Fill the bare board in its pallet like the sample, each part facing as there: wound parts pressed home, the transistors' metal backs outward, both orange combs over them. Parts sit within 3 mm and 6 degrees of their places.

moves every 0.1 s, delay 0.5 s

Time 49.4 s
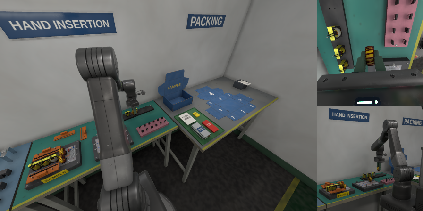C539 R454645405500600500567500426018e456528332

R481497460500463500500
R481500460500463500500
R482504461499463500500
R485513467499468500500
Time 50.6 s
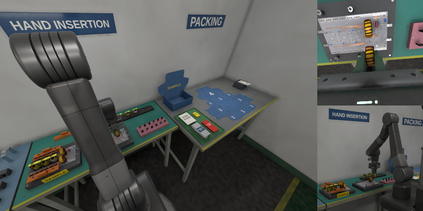C539 R434654364501600500586499551018e447520312

hold
R501499500
hold
hold
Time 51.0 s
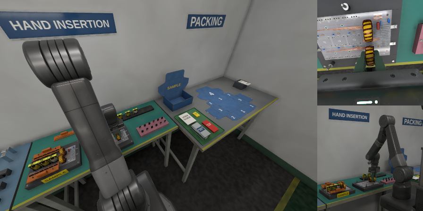C539 R434661364501600500586500551018e444523318

R500499499
R499498500
R499496502
R499496502
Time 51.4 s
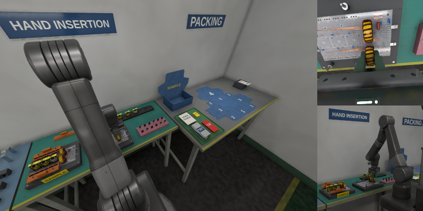C539 R434662364501600500586499550018e444523318

hold
R500501500
hold
R500502499
R500502499
R501502499
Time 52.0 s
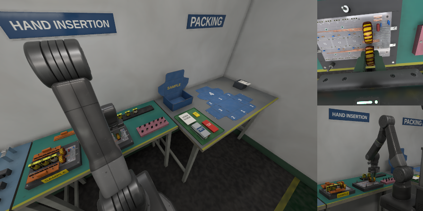C539 R433661365501600500586499550018e444523318

R501502499
hold
hold
hold
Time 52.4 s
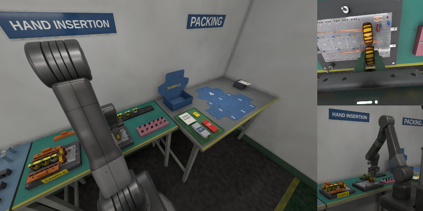C539 R433662365501600500586499550018e443524319

R500502499
R500504499
R500505500
R501504500
